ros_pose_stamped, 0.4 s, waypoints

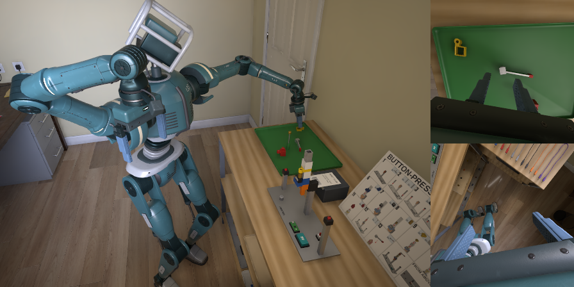R 328 -351 516, 0 0 -100, 0 -100 0, 110. L 404 616 122, 15 8 -98, 50 -87 1, 44. Base. Camera 824 -741 916, -49 67 -56, 82 57 -4
right_pose: {position: {x: 0.3282, y: -0.3509, z: 0.5161}, orientation: {x: 1.000, y: 0.000, z: 0.000, w: 0.000}}
right_gripper: {position: 0.1100}
left_pose: {position: {x: 0.4035, y: 0.6160, z: 0.1222}, orientation: {x: -0.963, y: -0.256, z: -0.085, w: 0.019}}
left_gripper: {position: 0.0435}
base: {forward: 0.0000, left: 0.0000, turn_left: 0.000}

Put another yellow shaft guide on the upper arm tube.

right_pose: {position: {x: 0.3283, y: -0.3509, z: 0.5161}, orientation: {x: 1.000, y: 0.000, z: 0.000, w: 0.000}}
left_pose: {position: {x: 0.3608, y: 0.7328, z: 0.0558}, orientation: {x: -0.954, y: -0.288, z: -0.085, w: 0.026}}
